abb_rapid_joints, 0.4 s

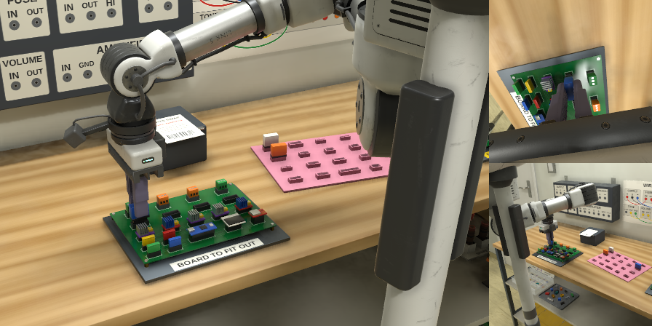R joints 46 99 -104 120 -89 74 -3, 648 84 55, 0 -1 -100, 97 -24 0, 11. Torso joints 610. Base. Camera -144 605 628, 64 -61 -47, -68 -73 2
MoveAbsJ [45.9,99.3,-103.8,120.2,-89.0,74.3,-2.9], vmax, fine, tool0;
g_MoveTo 11.4;
Set_torso [609.8];
Set_base [0.0,0.0,0.0];

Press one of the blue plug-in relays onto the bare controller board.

MoveAbsJ [45.3,97.2,-106.0,119.3,-91.5,73.4,-2.7], vmax, fine, tool0;
g_MoveTo 0.0;
Set_base [-0.1,0.0,0.0];
